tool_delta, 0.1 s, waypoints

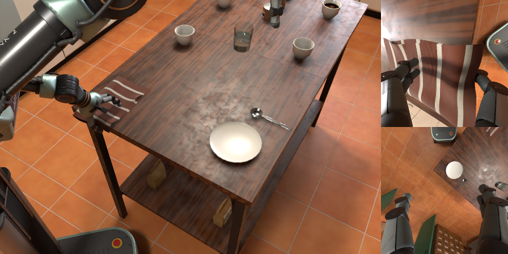R 133 360 636, 0 100 0, -21 0 98, 126, tips 0 -75 146, 12 74 147, -12 74 147. L -312 954 874, 32 89 32, -49 45 -75, 98, tips 0 58 146, 12 -57 146, -12 -57 147. Camera 951, -1 76 65, 100 1 0

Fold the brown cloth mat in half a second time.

R500500500500500500500 L500500495500500500493t500496500i500503500m500503500
